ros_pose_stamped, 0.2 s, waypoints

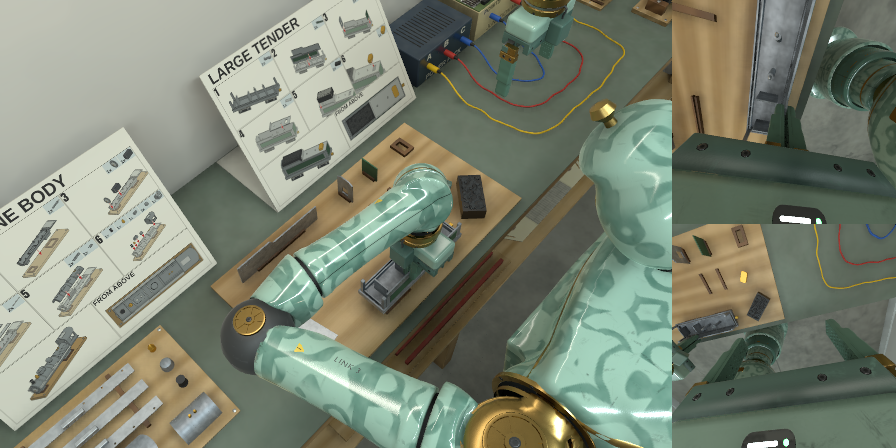R 415 -280 280, 0 0 -100, 0 -100 0, 110. L 365 36 84, 0 0 -100, -100 -1 0, 2. Base. Camera 88 438 948, 42 -36 -83, -71 -71 -4
right_pose: {position: {x: 0.4153, y: -0.2796, z: 0.2802}, orientation: {x: 1.000, y: 0.000, z: -0.001, w: 0.000}}
right_gripper: {position: 0.1100}
left_pose: {position: {x: 0.3652, y: 0.0362, z: 0.0842}, orientation: {x: 0.712, y: -0.702, z: 0.003, w: 0.000}}
left_gripper: {position: 0.0022}
base: {forward: 0.0000, left: 0.0000, turn_left: 0.000}

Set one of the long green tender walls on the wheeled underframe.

right_pose: {position: {x: 0.4155, y: -0.2797, z: 0.2804}, orientation: {x: 1.000, y: 0.000, z: 0.000, w: 0.000}}
left_pose: {position: {x: 0.3649, y: 0.0356, z: 0.0827}, orientation: {x: 0.712, y: -0.702, z: 0.002, w: 0.001}}
left_gripper: {position: 0.0162}
base: {forward: -0.0001, left: 0.0000, turn_left: 0.000}
